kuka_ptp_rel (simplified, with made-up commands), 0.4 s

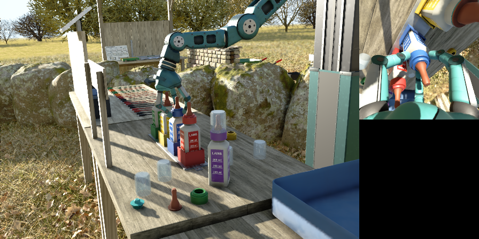R joints 2 43 46 4 -64 170, 607 -21 963, -26 -3 -97, -96 -12 26, 45, tips 0 -30 151, 27 16 152, -27 15 152. Torso joints 835. Base. Camera 1015 1096 1250, -34 -90 -26, -93 36 -5

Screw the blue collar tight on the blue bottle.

PTP_REL {A1 0.37, A2 0.64, A3 -1.25, A4 13.56, A5 -6.78, A6 -37.24}
GRIP(51.2)
SET_thumb({thumb_x 0.0, thumb_y -3.5, thumb_z 0.4})
SET_index({index_x 2.5, index_y 2.2, index_z 0.6})
SET_middle({middle_x -2.7, middle_y 2.3, middle_z 0.6})
